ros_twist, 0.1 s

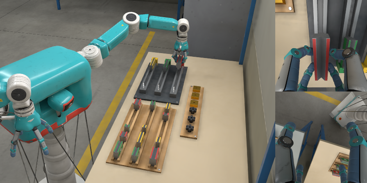R 375 -293 1145, 0 -1 -100, 0 100 -1, 126, tips 0 -73 123, 72 0 123, 0 72 123, -72 0 123. L 275 763 976, 0 -1 -100, -33 -94 1, 36, tips 0 25 122, 25 0 122, 0 -25 122, -25 0 122. Base. Camera 1140 -657 1871, -53 63 -56, 77 64 0

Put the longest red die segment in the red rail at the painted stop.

right_twist: {linear: {x: 0.000, y: 0.000, z: 0.000}, angular: {x: 0.00, y: 0.00, z: 0.00}}
right_gripper: {position: 0.126}
right_thumb: {thumb_x: 0.000, thumb_y: 0.000, thumb_z: 0.000}
right_index: {index_x: 0.000, index_y: 0.000, index_z: 0.000}
right_middle: {middle_x: 0.000, middle_y: 0.000, middle_z: 0.000}
right_ring: {ring_x: 0.000, ring_y: 0.000, ring_z: 0.000}
left_twist: {linear: {x: -0.016, y: 0.047, z: -0.108}, angular: {x: 0.00, y: 0.00, z: 0.00}}
left_gripper: {position: 0.021}
left_thumb: {thumb_x: 0.000, thumb_y: 0.000, thumb_z: 0.000}
left_index: {index_x: 0.000, index_y: 0.000, index_z: 0.000}
left_middle: {middle_x: 0.000, middle_y: 0.000, middle_z: 0.000}
left_ring: {ring_x: 0.000, ring_y: 0.000, ring_z: 0.000}
cmd_vel: {linear: {x: 0.000, y: 0.000}, angular: {z: 0.00}}
